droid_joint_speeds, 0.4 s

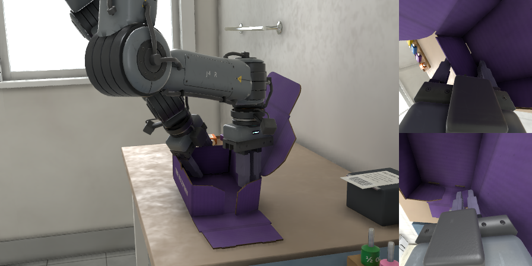R joints -15 6 -8 101 -32 -84 -40, 320 -187 867, 0 0 -100, 99 -17 0, 14. L joints 41 14 -110 86 -5 -77 35, 371 16 860, 60 11 -79, -77 -17 -61, 64. Torso joints 631. Base. Camera -390 -854 1182, 64 74 -21, 75 -66 -3

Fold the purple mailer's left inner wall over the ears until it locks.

[0.01, 0.00, 0.00, -0.01, 0.00, 0.00, 0.00, 0.85, 0.00, 0.05, 0.19, 0.25, -0.08, -0.21, -0.11, 0.38, 0.001, 0.000, 0.000, 0.000]
